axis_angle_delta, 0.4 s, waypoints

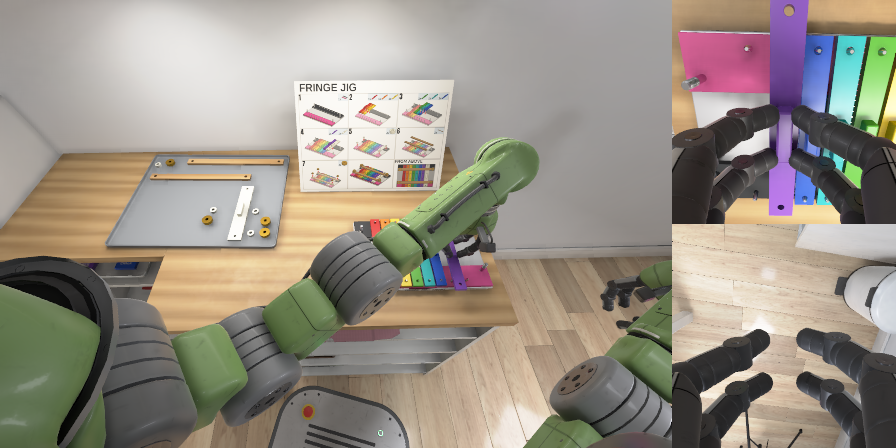R 423 -485 94, 0 0 -100, 91 42 0, 18, tips 18 -17 147, 18 17 146, -18 17 146, -18 -17 146. L 512 -166 78, 0 0 -100, -26 97 0, 7, tips 18 12 146, 18 -11 146, -18 -11 146, -18 11 146. Base. Camera 105 15 645, 58 14 -81, 24 -97 0

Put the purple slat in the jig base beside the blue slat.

right position: 0.0 0.0 0.0; gripper: 1.8; index: 0.0 0.0 0.0; middle: 0.0 0.0 0.0; ring: 0.0 0.0 0.0
left position: 2.4 0.6 -1.7; rotation: 0.45 0.66 0.60 0.8; gripper: 0.0; thumb: 0.0 -1.0 -0.4; index: 0.0 1.5 -0.6; middle: 0.0 1.6 -0.7; ring: 0.0 -1.6 -0.7
base: 0.0 0.0 0.0
